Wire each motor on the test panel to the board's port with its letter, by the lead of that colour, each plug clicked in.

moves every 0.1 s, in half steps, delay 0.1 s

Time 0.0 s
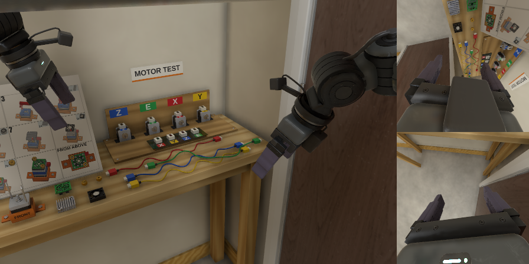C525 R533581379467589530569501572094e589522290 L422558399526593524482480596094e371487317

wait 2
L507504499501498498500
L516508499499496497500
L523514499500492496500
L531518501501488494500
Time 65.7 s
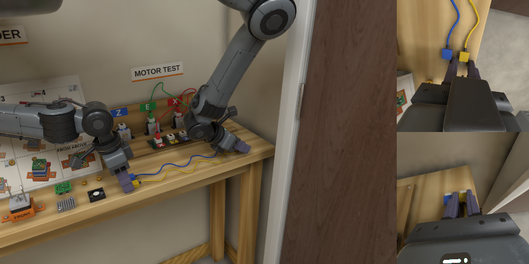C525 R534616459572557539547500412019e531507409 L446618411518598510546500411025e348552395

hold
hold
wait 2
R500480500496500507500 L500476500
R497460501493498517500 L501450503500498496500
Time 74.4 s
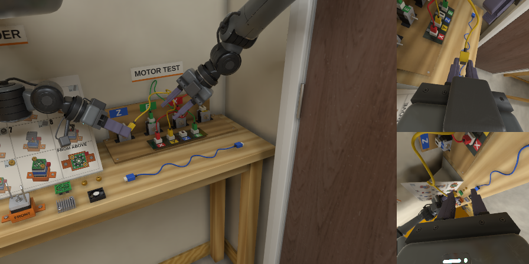C525 R473576442426567501566573483038e548484384 L445587433574561529554474420019e320548383

R452494459521472502500
R445500462519472503500e498504512
R439516479515476501500
R437528499511484501500
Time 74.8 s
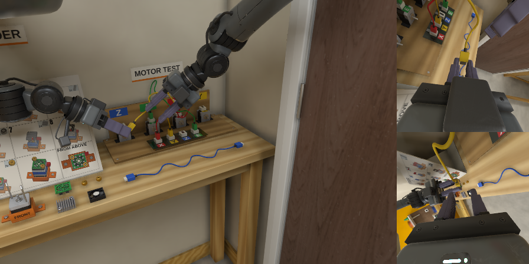C525 R462575433425566496565575510038e548484383 L445587433574561530554474420019e320548383

R445530510
R460526515
R480514512
hold
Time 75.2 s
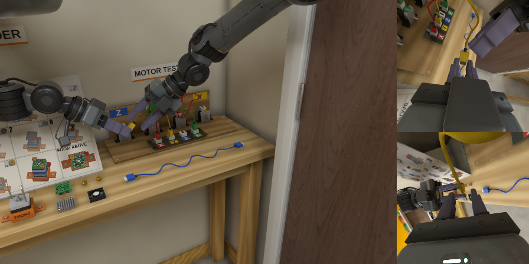C525 R450581434425565494564575518038e544491392 L445587433574561530554474420019e320548383

hold
hold
hold
R495504502
R489508503
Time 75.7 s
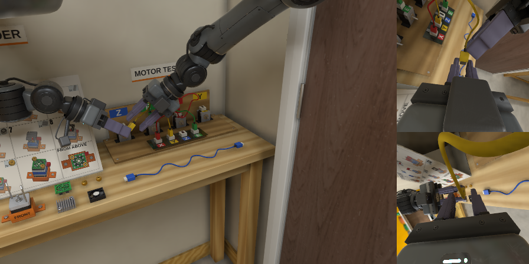C525 R450581435425565494564575518038e544492393 L445587433574561530554474420019e320548383

R489508503
R492508503
R495504502
hold
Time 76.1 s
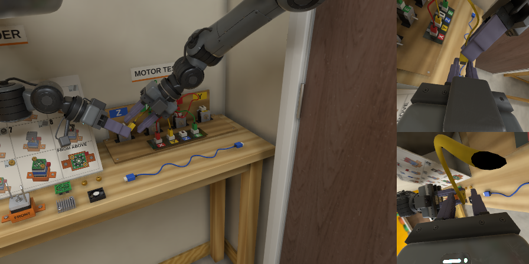C525 R448583436425566494564575518038e543494395 L445587433574561530554474420019e320548383

hold
R500500500501500498462
hold
hold
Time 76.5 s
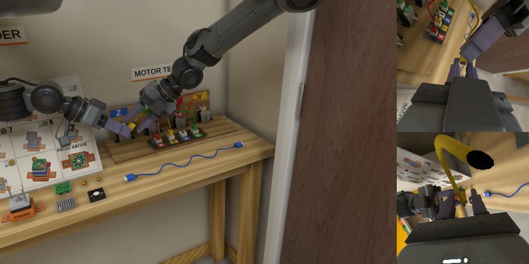C525 R447583436425566494564575518038e543494395 L445587433574561530554474420019e320548383

hold
hold
hold
hold
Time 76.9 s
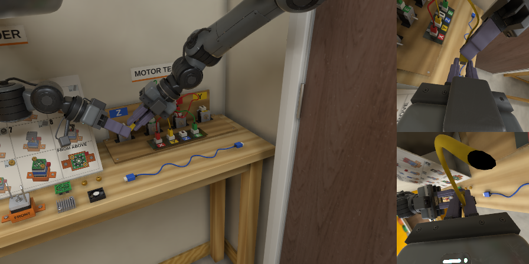C525 R447583436425566494564574518011e543494395 L445587433574561530554474420019e320548383

hold
hold
hold
L500500500500500500510
L500500500500500500508
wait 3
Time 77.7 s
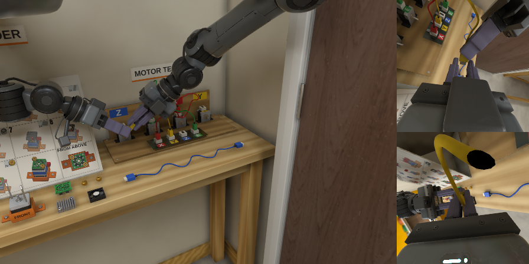C525 R447583436425566494564574518011e543494395 L445587433574561530554474420029e320548383

hold
R507492508 L490492497
R520480522 L472478488
R537470542507498495500 L466478482499502506500
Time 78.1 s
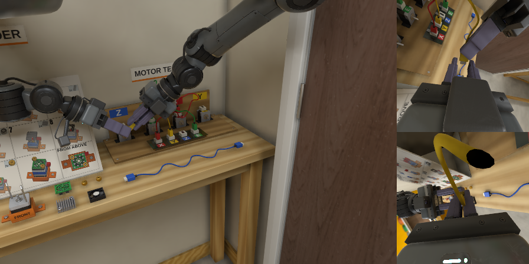C525 R447583436425566494564574518011e543493395 L445587433574561530554474420027e319547383

R552468561515496488500 L477488479497504519500
R562472575521498482500 L492504480493506530500
R565478583525498479500 L505520482493508535500
R561486586525498477500 L510530485493508535500
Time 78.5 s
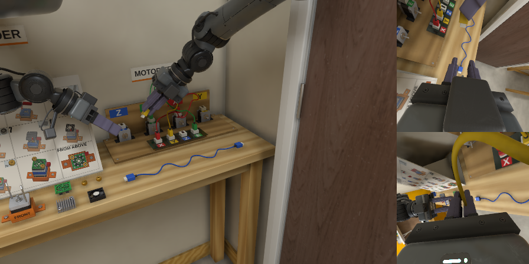C525 R459576449431572500570567526011e545488395 L439584428566570526555478419027e318547382

R557494589526498475500 L511538483493508535500
R557504590526498475500e495490527 L509542482492508537500
R556512592528500476500e492496528 L508546484492508537500
R551520592528500476500e490504528 L509548487493508535500
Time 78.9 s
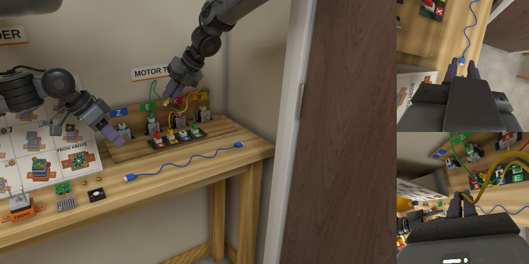C525 R472574468445582514579547539011e544485399 L441592424546587518554489416027e329551390

R548528590526500475500 L508552484493506535500
R544534593526500475500 L507548486494506529500
R543540590526502475500 L506534492496504521500
R538546587525502477500 L501522494495502513500
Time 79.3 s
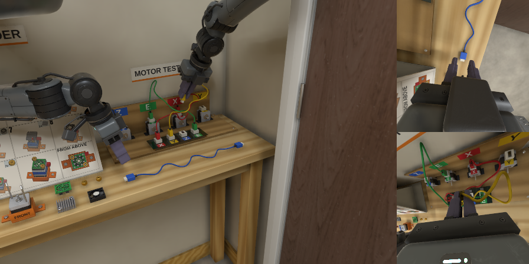C525 R483580489460586532586523547011e541488407 L443603421524596512551498414027e342552399

R536552587523502478500
R540552579516500483500
R548544568509500491500 L500500500
R551528554
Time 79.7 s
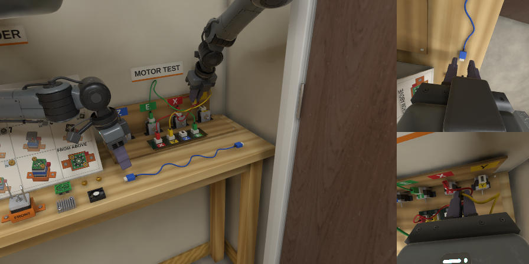C525 R492591508474585545588502548011e534494416 L443606420518598510550500414027e345552399

R544514537
R530504520
R514500507
R504500502
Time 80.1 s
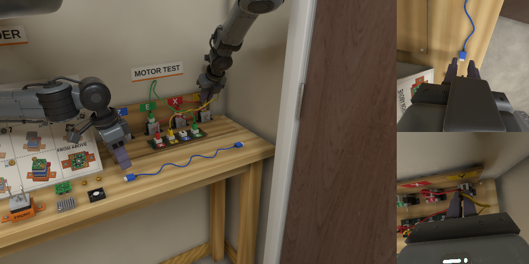C525 R501595517474585547588500548011e530496421 L443606420518598510550500414027e345552399

hold
hold
hold
hold
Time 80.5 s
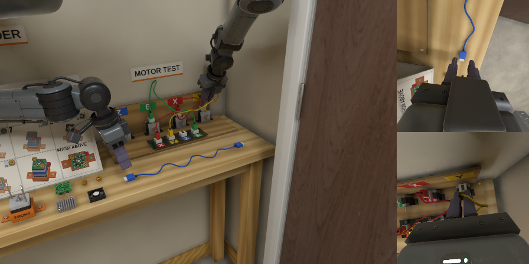C525 R501595517475585547588500548011e530496421 L443606420518598510550499414027e345552399

hold
R497506505
R493510514
R486508522
R484504526
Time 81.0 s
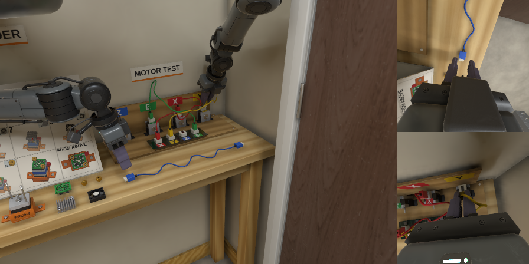C525 R501596519475585547588500548011e529497423 L443606420518598510550499414027e345552399

R490502520
R495504509
R499508502
R500510500
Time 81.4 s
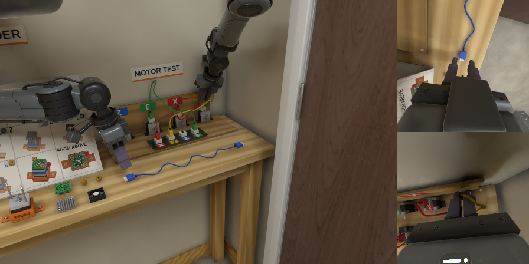C525 R498597523475585547588500548011e525498426 L443606420518598510550500414027e345552399

R498506495
R496504491
R502504492
R505504498
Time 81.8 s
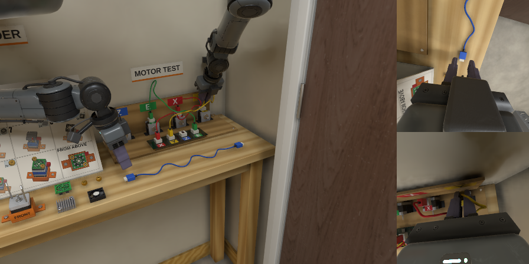C525 R499598522475584548588499548011e525499426 L444605421518598510550499414027e345552399

R504504505
R500504509
R494502503
R491502500
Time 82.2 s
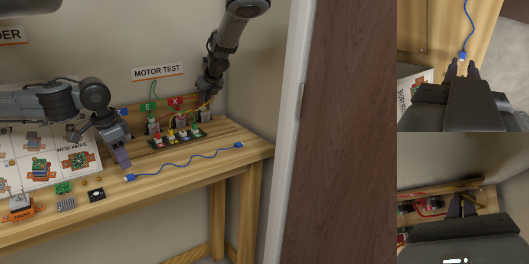C525 R498598523474585546588500548011e524499427 L443606420518598510550499414027e345552399

R496502495
R499504493
R500516491
R497526489
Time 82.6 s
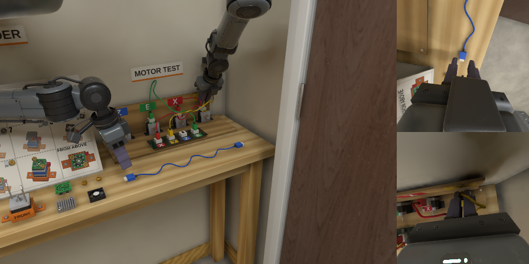C525 R498598523475585547588499548011e525499426 L443606420518598510550499414027e345552399

R497526489
hold
hold
hold
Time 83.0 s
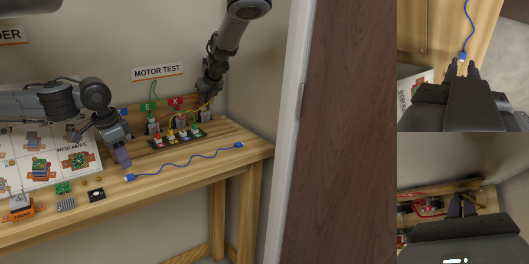C525 R498599523474584549588499548011e525500426 L444606421518598510550500414027e345552399

R496524487
R496526487
hold
R497516489
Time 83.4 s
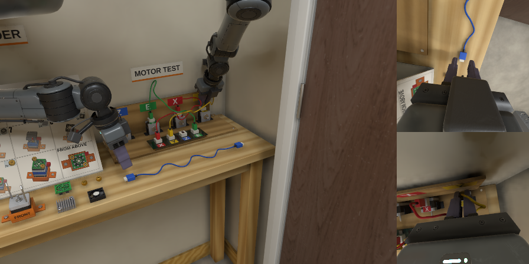C525 R498600523475584549588499548011e524500426 L444605421518598510550500414027e345552399

R500506496
R505496503
R505494503
R505494503
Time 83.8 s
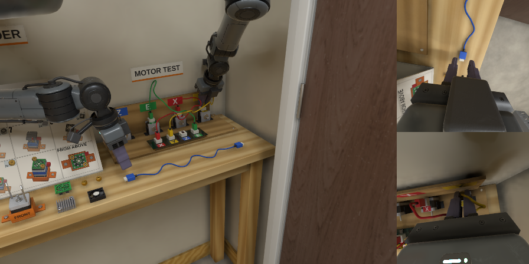C525 R498600523474584547588500548011e524500427 L443606420518598510550499414027e345552399

hold
R505494503
hold
R504498502
R500502500500502500516
hold
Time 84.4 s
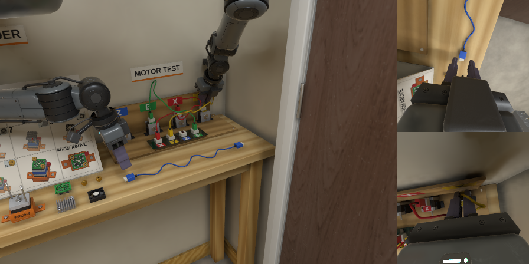C525 R498600523474585547588500548011e524500427 L443605420518598510550499414027e345552399

hold
hold
hold
hold
R501496498
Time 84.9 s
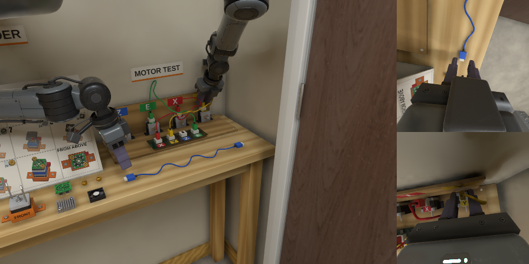C525 R499600523475585547588500547027e524500427 L443606420518598510550499414027e345552399

R506478488
R515456476
R523434465
R525418457
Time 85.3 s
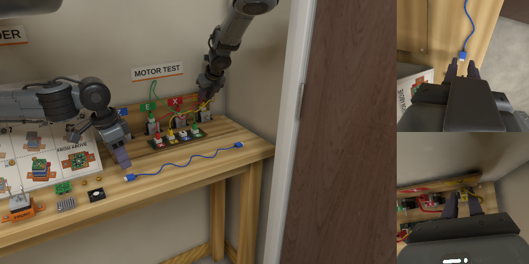C525 R500593519475585547588500547027e528497423 L443606420518598510550499414027e345552399

R527412453e554442445
R525414452500502500500
R519432456498516499500
R511452458498528499500
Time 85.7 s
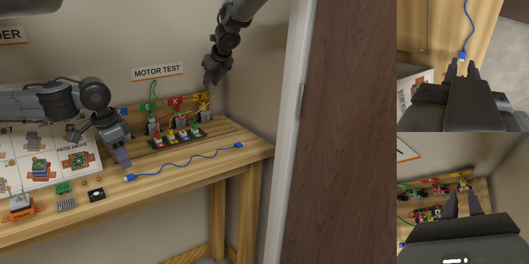C525 R506574508477585548589499545027e540486411 L443605420518598510550499414027e345552399

R504464462501534498500
R503472463502536496500
R502480461500536496500
R504486457499536497500
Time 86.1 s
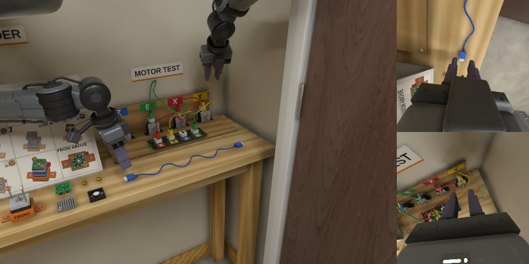C525 R507567500492585552598497520027e544482401 L443606420518598510550499414027e345552399

R507490456501536498500
R506496454502536496500
R507502452503536495500
R507506452505536496500
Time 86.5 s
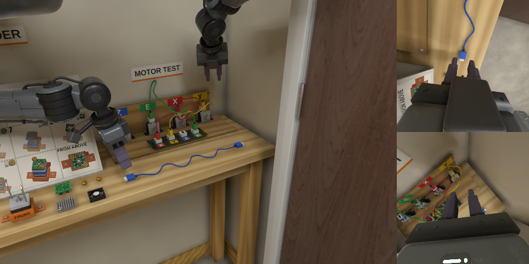C525 R508565491506584553600495496027e546481396 L443606420518598510550499414027e345552399

R510514451505536496500
R512520452505536496500
R512526452505536496500
R512532452505536496500
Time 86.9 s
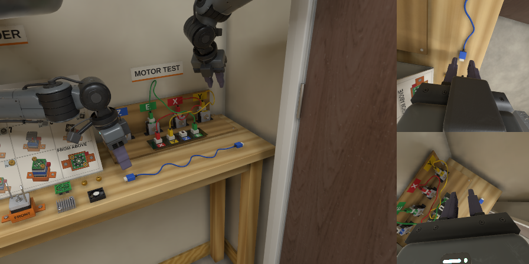C525 R511568479526582552593492465027e546482394 L443606420518598510550499414027e345552399

R512542455505536496500
R512548459507536495500
R516558461509536496500e484534521
R519566465508534497500
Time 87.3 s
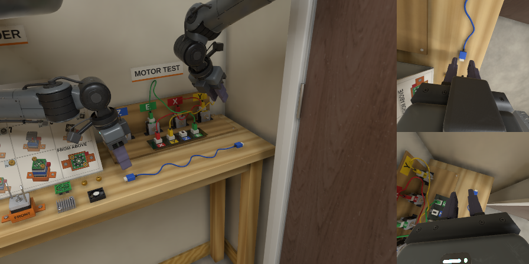C525 R513578469542578546580492440027e544488396 L443606420518598510550499414027e345552399

R519574472508534497500
R518584478509534496500
R518588487511534497500
R519588494512530499500
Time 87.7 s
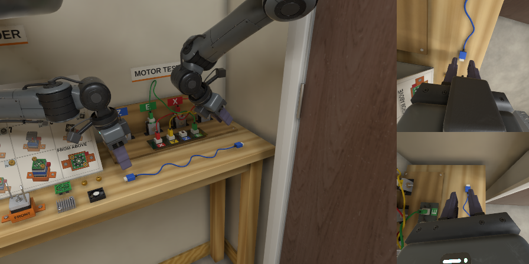C525 R518595463556574538561495421027e540498401 L443606420518598510550500414027e345552399

R517572498509522500500
R512548499505514498500
R506524501503508499500
hold
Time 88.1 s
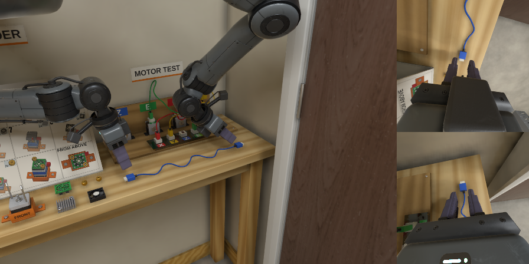C525 R521608463562571534549499413027e534506405 L443606420518598510550500414027e345552399

hold
hold
hold
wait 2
R507508504504500493500 L496524498500504500500
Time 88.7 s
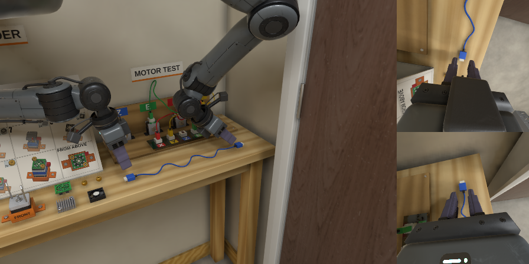C525 R521609463562571533548500412027e533507405 L443606420518598510550499414027e345552399

R514514507507498486500 L491546495500506500500
R517518511509496482500 L489550494
R522516514512498481500 L493544496500502500500
R524516515509498487500 L496532498
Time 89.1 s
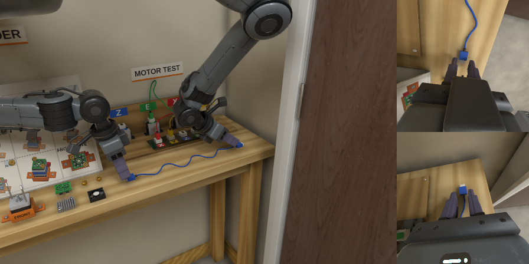C525 R524612464568564537549499413027e531508410 L442613420518598509548499412027e344552396

R521516511504498493500 L497520496
R516512508 L498510499
R512510506
hold
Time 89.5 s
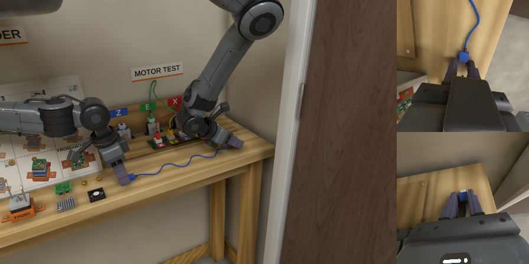C525 R528615467571557541550500413027e527508415 L441618419519598509547499412027e344552394

hold
R499500502500500500473 L497502501500500500473
hold
hold
hold
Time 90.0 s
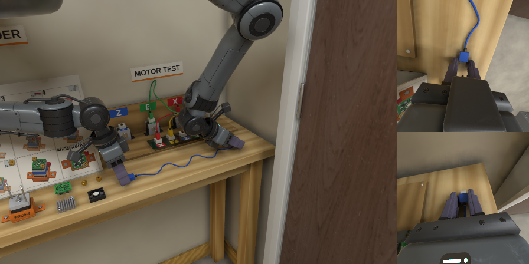C525 R529616467571557541550500413027e527508416 L441618419519598510547499412027e344552394

hold
hold
hold
L501502498
hold
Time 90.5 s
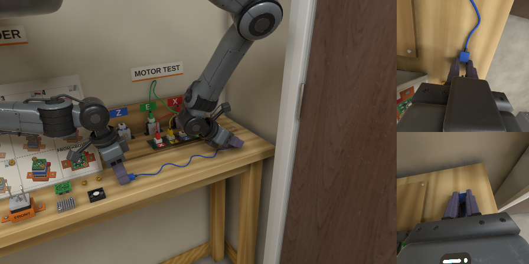C525 R529616467571557541550500413019e527508416 L441618419519598510547500412019e344552394

hold
hold
R501500498
hold
R501500498
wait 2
R500480500495500509500 L501480498
R497460501493500519500 L500458500
R496458507495496527500 L502444510503494490500
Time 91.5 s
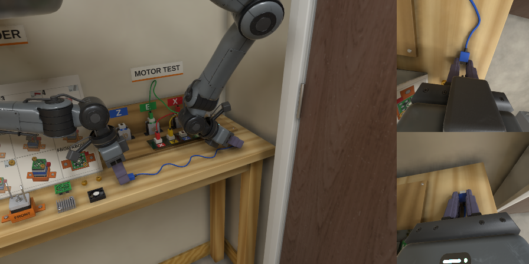C525 R529615467570560540550500413019e529507414 L441617419519598509547499412019e344552395

R486470513499494533500 L497444519503490481500
R479478514499492536500 L493452521502486474500
R479482514499492536500 L497462523502484470500
R476484515497490537500 L497468523504484471500
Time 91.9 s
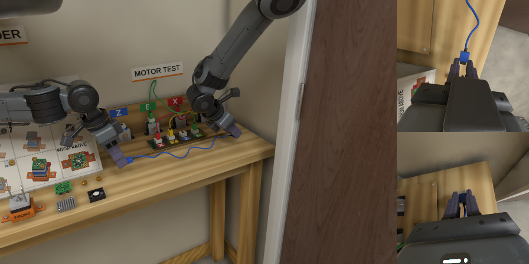C525 R526607470552575541552510415019e538496408 L441605423530595513553494415019e337552393

R474482516495490536500 L495470527504484471500
R471484516491490534500 L494474529504486471500
R468488515489490535500e508474497 L493478526504486471500
R468488515487490534500e504478505 L494480529504484471500
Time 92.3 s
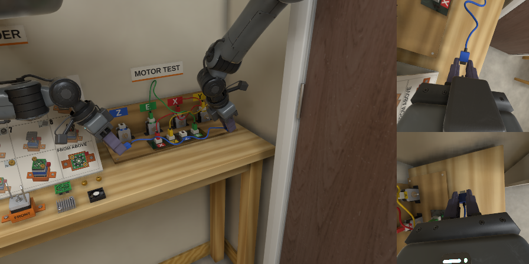C525 R521603473527587540554521418019e542489403 L440598428549585519560483422019e331550380

R466488514485490533500 L495482527504484471500
R461490514482490531500 L492486523503484472500
R459492514480490530500 L493490521502486474500
R456494515478492529500 L494492520502490479500
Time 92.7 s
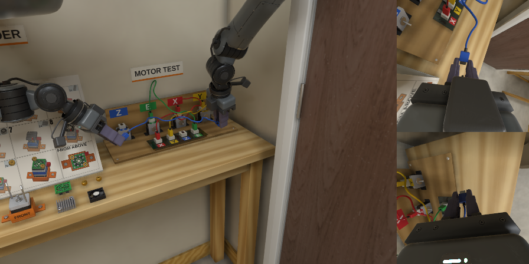C525 R513601476501595531554525420019e542486405 L438594434563572528564471429019e326547372

R455496513476494528500 L497494514503494486500
R453496512474494527500 L497498505501496494500
R453498512473496526500
R452500511470498523500 L500500500
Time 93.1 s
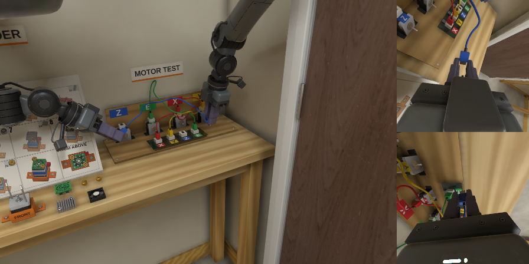C525 R504600479481597516553524419019e538487414 L437593437569564533564465432019e324546371

R450504510468498522500
R449504507469500520500
R450506505469500520500
R452508506470502518500
